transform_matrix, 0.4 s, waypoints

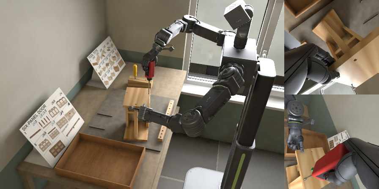R 509 63 1291, 0 7 -100, 64 76 5, 36, tips 8 15 103, 15 62 105, 4 65 105, -12 57 101, -24 60 92. L 506 184 1104, 20 -98 0, -1 0 100, 9, tips 13 -27 104, 20 -49 106, 6 -49 105, -9 -36 47, -18 -35 42. Base. Camera 175 1445 2134, 21 -78 -58, -96 -28 2
right matrix: -0.765 0.644 0.002 0.509 0.643 0.763 0.069 0.063 0.043 0.054 -0.998 1.291; gripper: 0.036; thumb: 0.008 0.015 0.103; index: 0.015 0.062 0.105; middle: 0.004 0.065 0.105; ring: -0.012 0.057 0.101; little: -0.024 0.060 0.092
left matrix: 0.979 -0.005 0.203 0.506 0.203 -0.004 -0.979 0.184 0.006 1.000 -0.003 1.104; gripper: 0.009; thumb: 0.013 -0.027 0.104; index: 0.020 -0.049 0.106; middle: 0.006 -0.049 0.105; ring: -0.009 -0.036 0.047; little: -0.018 -0.035 0.042
base: 0.000 0.000 0.000

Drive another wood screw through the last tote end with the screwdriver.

right matrix: -0.762 0.647 -0.007 0.510 0.646 0.761 0.063 0.063 0.046 0.043 -0.998 1.276; gripper: 0.021; thumb: 0.017 0.062 0.080; index: 0.017 0.033 0.094; middle: 0.004 0.048 0.100; ring: -0.010 0.054 0.100
left matrix: 0.980 -0.004 0.201 0.507 0.201 -0.002 -0.980 0.184 0.005 1.000 -0.001 1.105; gripper: 0.000; thumb: 0.021 -0.074 0.070; index: 0.013 -0.016 0.085; middle: 0.003 -0.023 0.088; little: -0.018 -0.035 0.043
